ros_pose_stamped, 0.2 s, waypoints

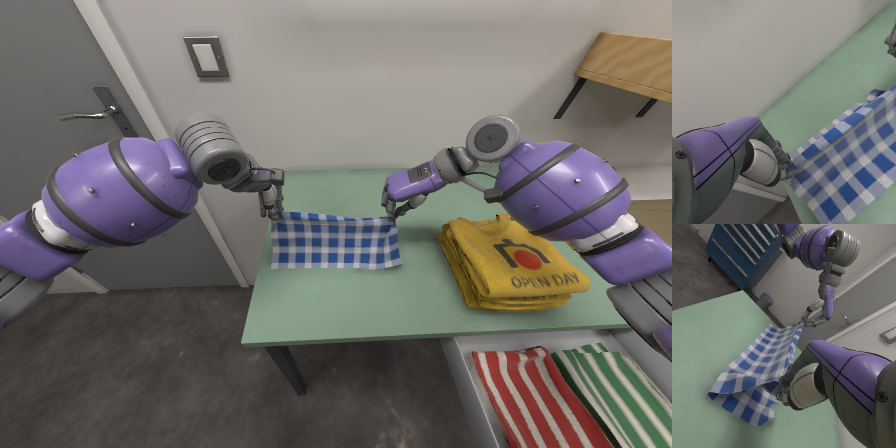R 561 -134 905, 24 6 -97, -1 100 6, 0, tips 15 47 123, 21 54 127, 3 45 125, -12 47 122. L 557 135 910, -5 0 -100, -99 12 5, 0, tips 15 -45 124, 23 -52 126, 4 -47 125, -13 -47 122. Base. Head 0 45. Camera 186 0 1248, 71 0 -71, 0 -100 0
right_pose: {position: {x: 0.5608, y: -0.1343, z: 0.9046}, orientation: {x: -0.001, y: 0.992, z: 0.029, w: 0.120}}
right_gripper: {position: 0.0000}
right_thumb: {thumb_x: 0.0152, thumb_y: 0.0472, thumb_z: 0.1228}
right_index: {index_x: 0.0211, index_y: 0.0543, index_z: 0.1267}
right_middle: {middle_x: 0.0034, middle_y: 0.0454, middle_z: 0.1250}
right_ring: {ring_x: -0.0124, ring_y: 0.0467, ring_z: 0.1217}
left_pose: {position: {x: 0.5570, y: 0.1351, z: 0.9096}, orientation: {x: 0.665, y: -0.747, z: -0.017, w: 0.016}}
left_gripper: {position: 0.0000}
left_thumb: {thumb_x: 0.0150, thumb_y: -0.0454, thumb_z: 0.1235}
left_index: {index_x: 0.0225, index_y: -0.0521, index_z: 0.1262}
left_middle: {middle_x: 0.0045, middle_y: -0.0467, middle_z: 0.1246}
left_ring: {ring_x: -0.0126, ring_y: -0.0466, ring_z: 0.1216}
base: {forward: 0.0000, left: 0.0000, turn_left: 0.000}
head: {pan: -0.001, tilt: 0.784}

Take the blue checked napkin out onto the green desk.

right_pose: {position: {x: 0.5758, y: -0.1337, z: 0.8896}, orientation: {x: 0.007, y: 0.993, z: 0.019, w: 0.120}}
right_gripper: {position: 0.0001}
right_thumb: {thumb_x: 0.0199, thumb_y: 0.0772, thumb_z: 0.1053}
right_index: {index_x: 0.0192, index_y: 0.0295, index_z: 0.1152}
right_middle: {middle_x: 0.0050, middle_y: 0.0365, middle_z: 0.1193}
right_ring: {ring_x: -0.0124, ring_y: 0.0474, ring_z: 0.1217}
left_pose: {position: {x: 0.5737, y: 0.1361, z: 0.8946}, orientation: {x: 0.668, y: -0.743, z: -0.023, w: 0.023}}
left_thumb: {thumb_x: 0.0198, thumb_y: -0.0769, thumb_z: 0.1057}
left_index: {index_x: 0.0188, index_y: -0.0271, index_z: 0.1139}
left_middle: {middle_x: 0.0050, middle_y: -0.0373, middle_z: 0.1195}
left_ring: {ring_x: -0.0126, ring_y: -0.0473, ring_z: 0.1216}
